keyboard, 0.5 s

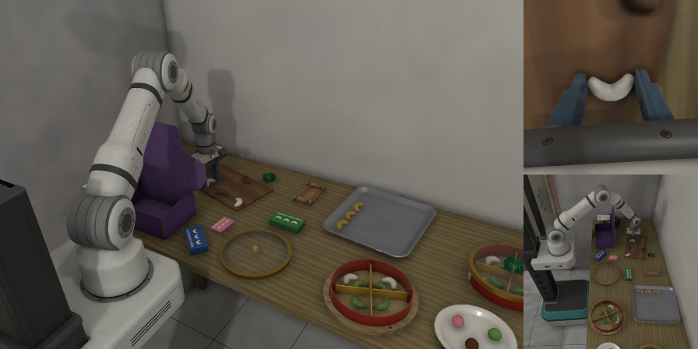R -218 814 1351, 0 100 1, -62 0 -78, 46. Base. Camera 835, -2 51 86, 100 4 0

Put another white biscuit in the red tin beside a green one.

> d2 r23 s3 x1
